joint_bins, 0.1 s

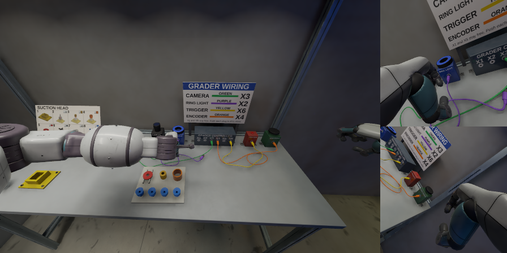R joints 135 99 -117 96 110 -34 -49, 633 -691 1101, 42 -11 -90, 82 48 32, 17, tips 24 32 133, 25 84 135, 9 55 93. L joints 100 45 -102 121 22 -80 106, 703 105 974, 28 -6 -96, -93 -26 -26, 16, tips 24 -33 133, 26 -84 136, 9 -54 93. Torso joints 508. Base. Camera 184 3 1496, 82 3 -57, 4 -100 0

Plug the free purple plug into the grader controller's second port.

128 128 128 128 128 128 128 37 128 128 128 128 128 128 128 128 128 125 117 134 124 134 110 146 35 128 128 128 128 128 128 128 128 128 128 128 128 128
